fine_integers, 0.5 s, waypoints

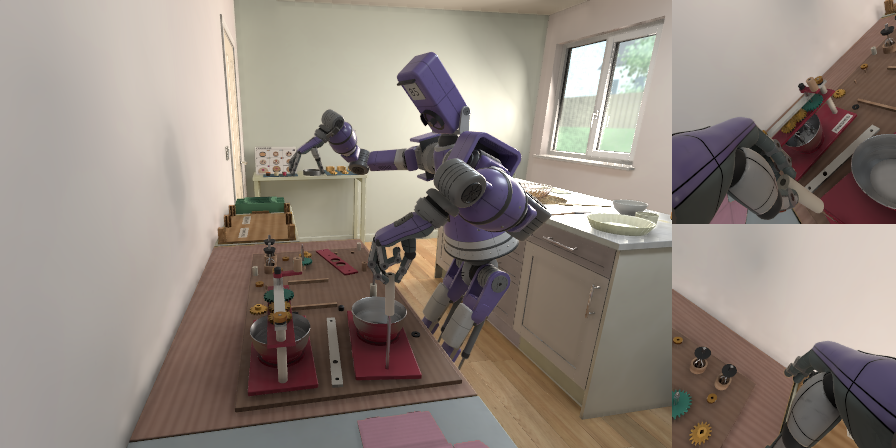R 533 -217 343, 0 0 -100, 100 0 0, 96, tips 15 -12 123, 21 106 124, 4 106 125, -13 107 122. L 446 583 243, 4 0 -100, -96 27 -4, 9, tips 16 -34 124, 24 -59 125, 6 -58 125, -10 -43 56. Base. Camera 668 1226 542, -16 -95 -28, -99 17 0
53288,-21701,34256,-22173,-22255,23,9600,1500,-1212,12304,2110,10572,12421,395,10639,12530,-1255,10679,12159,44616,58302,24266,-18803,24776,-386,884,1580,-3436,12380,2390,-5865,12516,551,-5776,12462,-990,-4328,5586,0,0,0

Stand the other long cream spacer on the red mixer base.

53309,-21716,34350,-22168,-22245,-39,9600,1492,-1200,12307,2112,10562,12425,393,10631,12533,-1256,10666,12164,43775,58231,24341,-18801,24754,-403,0,1792,-4930,11879,2212,-5020,12226,595,-5106,12161,-989,-4337,5588,2,4,0
